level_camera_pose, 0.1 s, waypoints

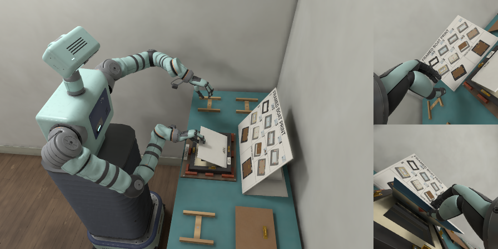R 35 928 823, 75 65 -9, 64 -75 -17, 1, tips 13 28 105, 20 40 105, 6 42 105. L 58 795 995, 32 94 -9, -91 34 25, 21, tips 13 -22 104, 20 -56 106, 6 -56 105. Base. Camera 1017, -3 70 71, 100 4 0
R509732456575565491564425483001t500500500i500500500m500500500 L514699499532594491409534525021t500500500i500500500m500500500 B500500500

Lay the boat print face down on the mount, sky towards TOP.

R509737456566575492574434487005t501498499i501506501m500505500 L515699499533594491409534525021t500499500 B499500500
